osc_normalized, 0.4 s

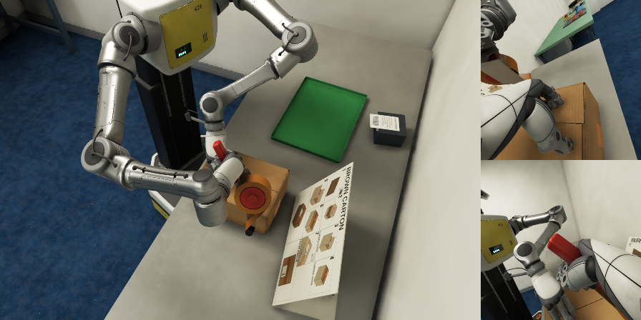R 521 -253 1099, -78 29 -55, 19 95 23, 0, tips 23 67 116, 21 43 72, 5 40 72, -11 37 67. L 448 -217 929, 1 0 -100, -78 63 -1, 70, tips 12 -8 133, 25 -94 135, 6 -94 135, -11 -94 131. Base. Camera 1049 -688 1992, -42 42 -80, 72 70 -1

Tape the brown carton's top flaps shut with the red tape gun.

[0.409, 0.390, 0.309, 0.214, 0.384, -0.278, 1.00, 0.000, 0.000, 0.000, 0.000, 0.000, 0.000, 0.000, 0.000, 0.000, 0.000, 0.000, 0.000, 0.000, 0.000, 0.000, 0.000, 0.000, 0.000, -0.41, 0.000, 0.000, 0.000, 0.000, 0.000, 0.000, -0.006, 0.007, -0.001, 0.000, 0.000, 0.000, 0.000, 0.000, 0.000]
